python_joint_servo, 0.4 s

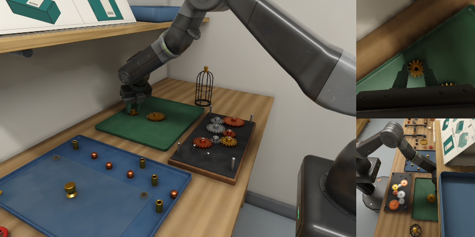R joints 9 70 54 -16 33 32, 794 -213 30, 37 -21 -91, -50 -87 0, 30. Torso joints 465. Camera 263 483 428, 38 -81 -45, -90 -44 4
arm.servo_j([0.156, 1.217, 0.944, -0.274, 0.584, 0.567])
arm.gripper.move(0.030)
torso.move(0.465)

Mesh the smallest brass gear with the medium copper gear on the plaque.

arm.servo_j([0.156, 1.215, 0.944, -0.274, 0.586, 0.566])
arm.gripper.move(0.000)
